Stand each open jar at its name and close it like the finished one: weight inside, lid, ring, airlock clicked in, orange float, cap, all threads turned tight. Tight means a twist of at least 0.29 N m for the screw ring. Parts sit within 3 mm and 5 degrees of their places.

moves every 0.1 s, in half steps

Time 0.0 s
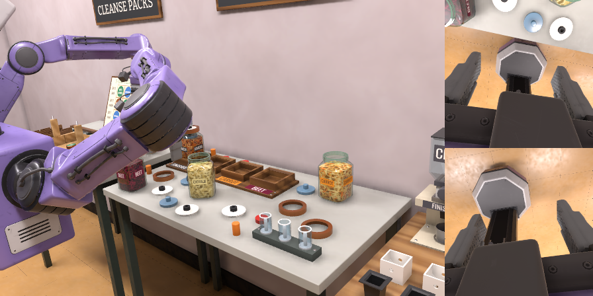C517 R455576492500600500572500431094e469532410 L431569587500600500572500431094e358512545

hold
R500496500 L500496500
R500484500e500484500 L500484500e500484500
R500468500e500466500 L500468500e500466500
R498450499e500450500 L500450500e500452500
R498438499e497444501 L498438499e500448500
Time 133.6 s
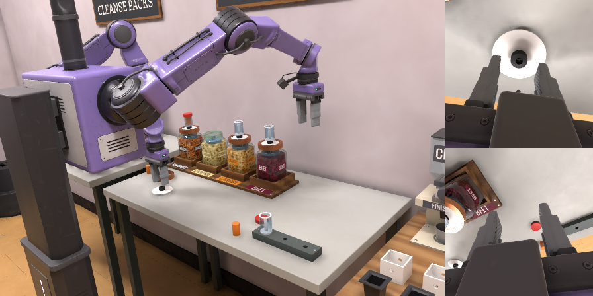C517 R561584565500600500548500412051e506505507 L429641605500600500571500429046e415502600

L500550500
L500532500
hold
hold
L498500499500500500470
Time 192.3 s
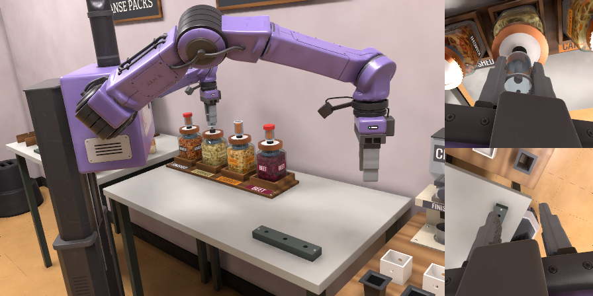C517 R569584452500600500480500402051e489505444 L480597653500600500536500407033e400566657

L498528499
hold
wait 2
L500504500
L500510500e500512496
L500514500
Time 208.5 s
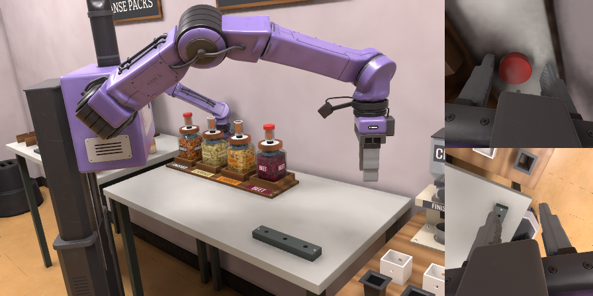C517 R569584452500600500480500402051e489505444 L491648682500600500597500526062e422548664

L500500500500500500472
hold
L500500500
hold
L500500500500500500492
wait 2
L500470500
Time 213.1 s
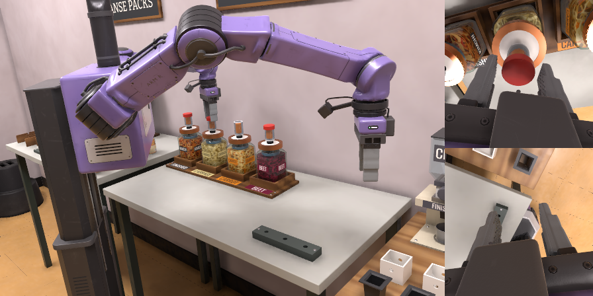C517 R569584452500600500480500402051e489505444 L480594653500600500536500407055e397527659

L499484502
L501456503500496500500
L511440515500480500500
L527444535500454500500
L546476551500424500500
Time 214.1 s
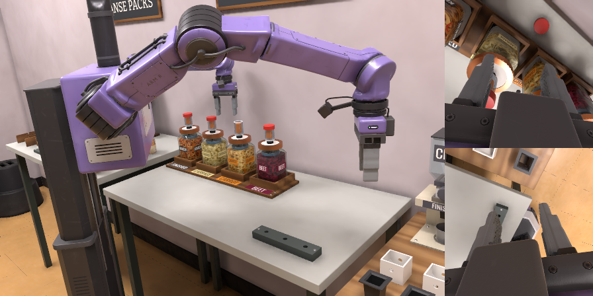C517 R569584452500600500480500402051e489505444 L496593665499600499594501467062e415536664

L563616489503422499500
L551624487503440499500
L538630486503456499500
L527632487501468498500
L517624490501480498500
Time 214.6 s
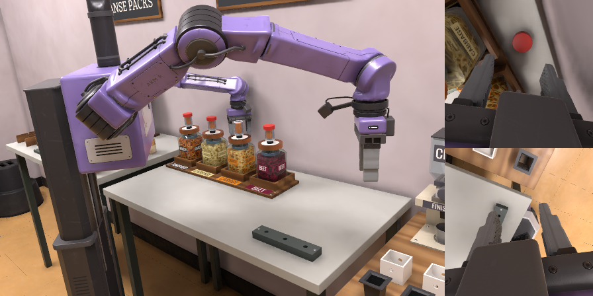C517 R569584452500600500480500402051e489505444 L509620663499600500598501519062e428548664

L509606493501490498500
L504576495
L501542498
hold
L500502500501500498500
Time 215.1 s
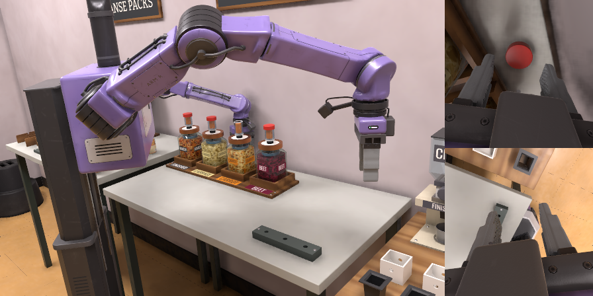C517 R569584452500600500480500402051e489505444 L511638662499600500597501526062e432554662

hold
hold
hold
Le502492501
Le508484501
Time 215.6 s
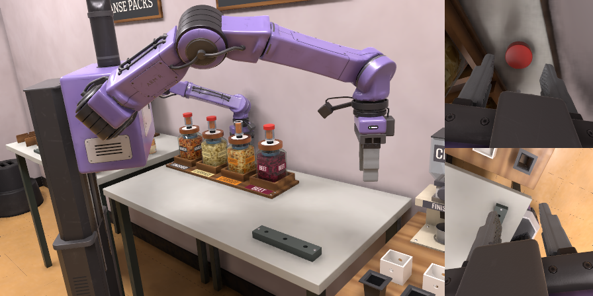C517 R569584452500600500480500402051e489505444 L511638661500600500597500526062e432553662

Le510478502
hold
Le510478502
hold
Le508476501
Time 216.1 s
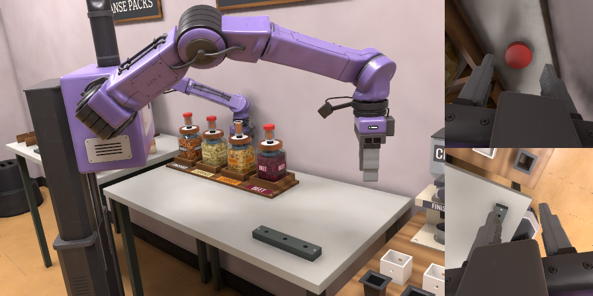C517 R569584452500600500480500402051e489505444 L511638662500600500597500526062e434549663

Le513476501
hold
Le513476501
Le515476500
Le516474498
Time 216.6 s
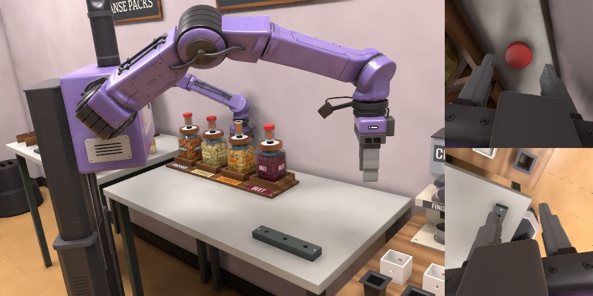C517 R569584452500600500480500402051e489505444 L511638661500600500597500526062e437544662

Re502498501 Le516474498
hold
hold
hold
hold
L501520498
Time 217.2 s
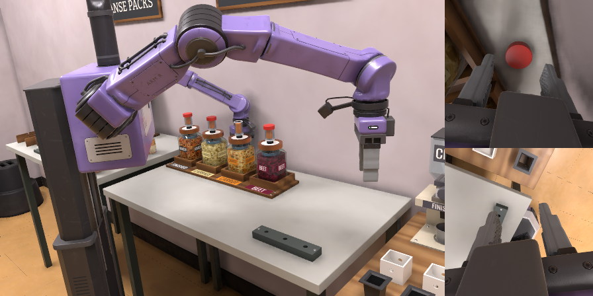C517 R569584452500600500480500402051e489505444 L511638662500600500597500526062e439540662

L501542498
L501554498
L502550501
L500532500
hold
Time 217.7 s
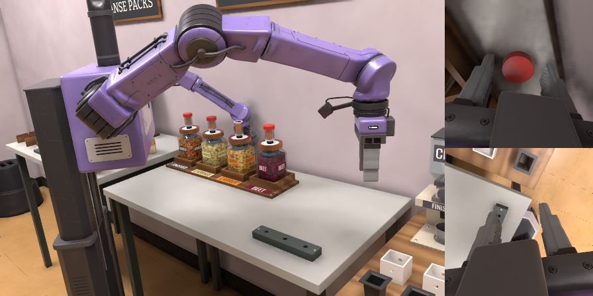C517 R569584452500600500480500402051e489505444 L511648661500600500597500526062e444542660

L500502500
L500500500500500500472
hold
hold
hold
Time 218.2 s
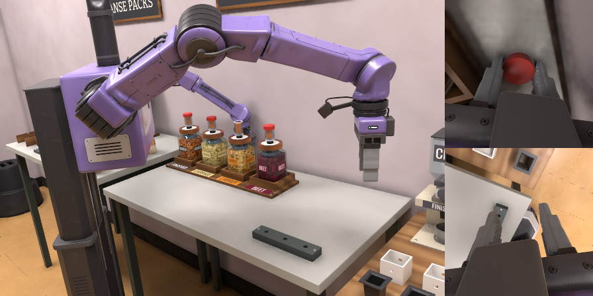C517 R569584452500600500480500402051e489505444 L511648661500600500597500526040e444542660

hold
L500500500500500500492
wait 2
L500470500
L500440500
L500404500
L498386499
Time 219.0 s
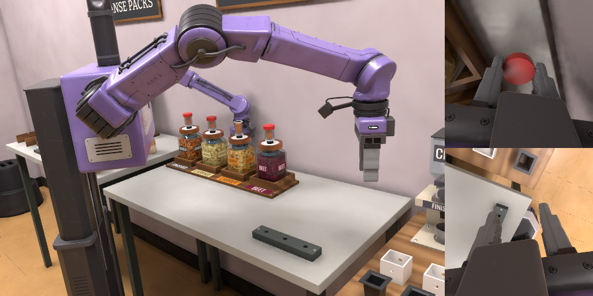C517 R569584452500600500480500402051e489505444 L511637661500600500597500526040e440540662

L498374499
L499372497500502500500
L500370496499506502500
L499370491499512502500
L498372480501524503500
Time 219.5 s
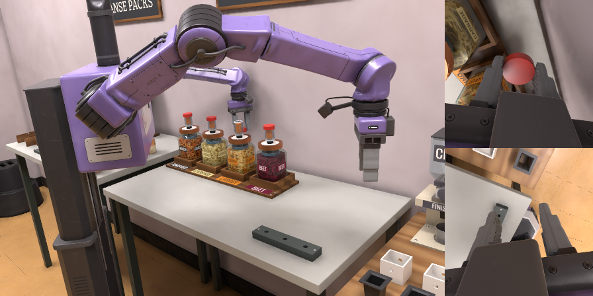C517 R569584452500600500480500402051e489505444 L511608660501600500598499521040e429538664

L495376465502540501500
L493390445499564502500
L491408427499586502500
L491438412499604502500
L490466403499612502500
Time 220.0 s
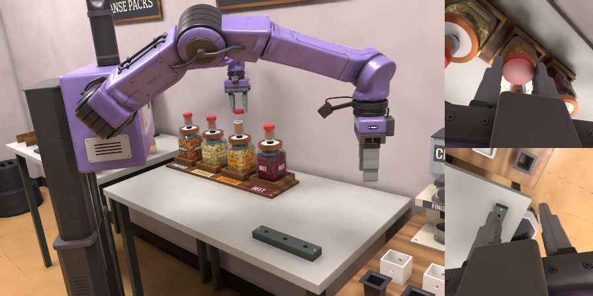C517 R569584452500600500480500402051e489505444 L509587646501600500593500464040e427535664

L489486400499616502500
L489494402500614500500e519490497
L490498416500602500500e519492497
L491498433500582500500e519496497
L495498459499550502500
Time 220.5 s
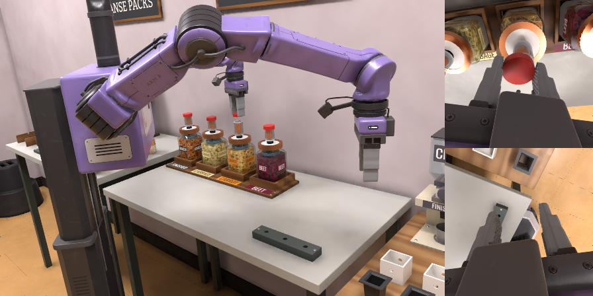C517 R569584452500600500480500402051e489505444 L507586627500600501541500409040e431533663

hold
L500500496
hold
hold
L498520499
L497540501
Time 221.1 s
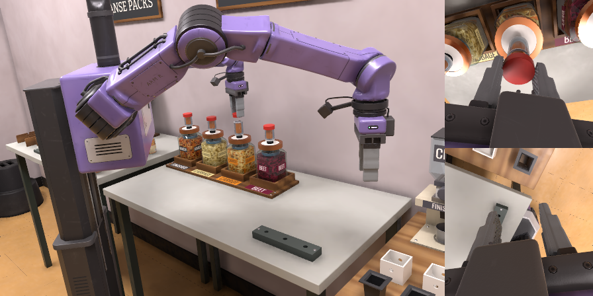C517 R569584452500600500480500402051e489505444 L507586626500600500536500407040e432533663

L497546501
L499536502
L500520500
hold
hold
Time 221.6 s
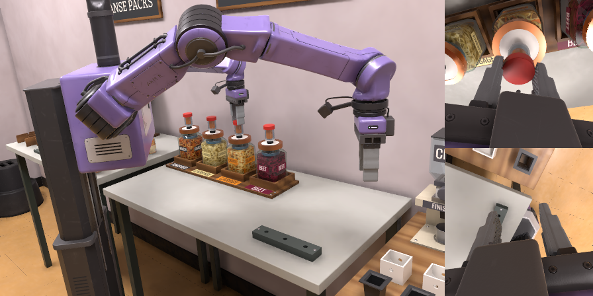C517 R569584452500600500480500402051e489505444 L507594626500600500536500407040e432534663

L500502500
hold
L500500500
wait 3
L500500500500500500515
hold
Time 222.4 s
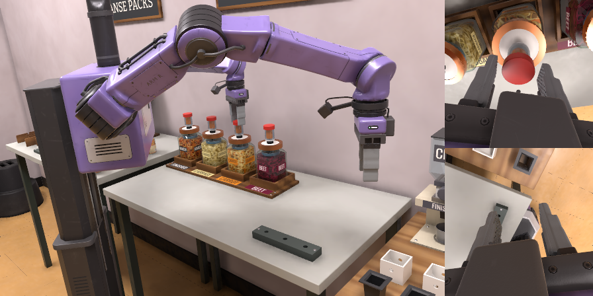C517 R569584452500600500480500402051e489505444 L507594626500600500536500407054e432534663

hold
L500500500
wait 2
L500498500
L499478497
L498450495
L490434472
L481434442
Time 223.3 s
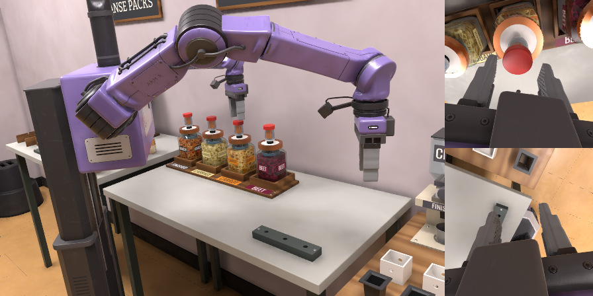C517 R569584452500600500480500402051e489505444 L506587624500600500536500407055e432533663

L470456410
L463482390500500500539
L461504380
L459512379e549466481
L465514392e552468478
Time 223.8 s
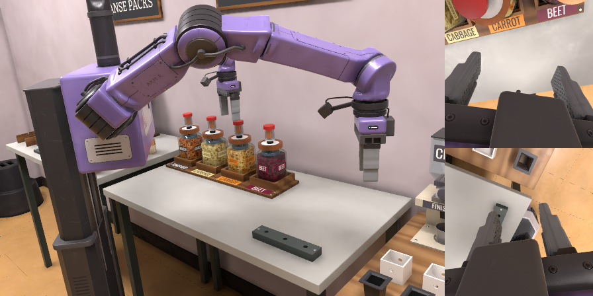C517 R569584452500600500480500402051e489505444 L499582601500600501536501407094e439525660

L470514410e548474479
L479510441
hold
hold
L500500500
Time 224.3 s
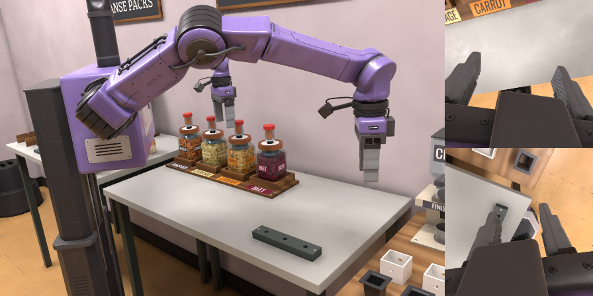C517 R569584452500600500480500402051e489505444 L494584589500600501536501407094e446521657

L500500500
hold
hold
hold
L500500500
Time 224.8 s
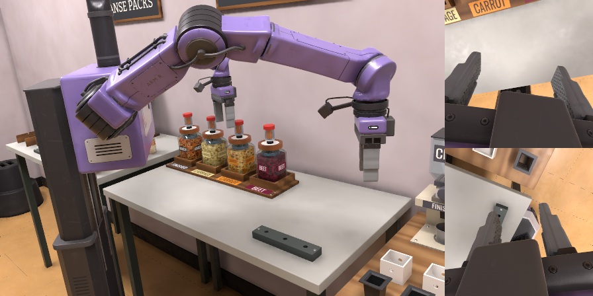C517 R569584452500600500480500402051e489505444 L494584589500600500536500407094e446521657

hold
hold
hold
hold
hold
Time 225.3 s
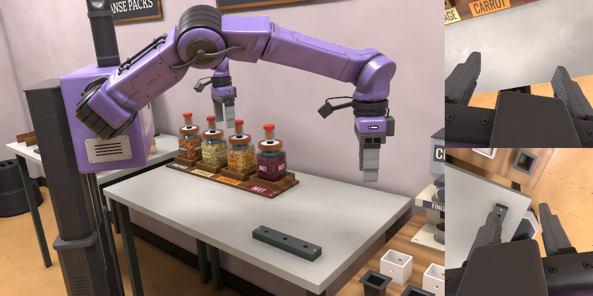C517 R569584452500600500480500402051e489505444 L494584589500600500536500407094e446521657

done
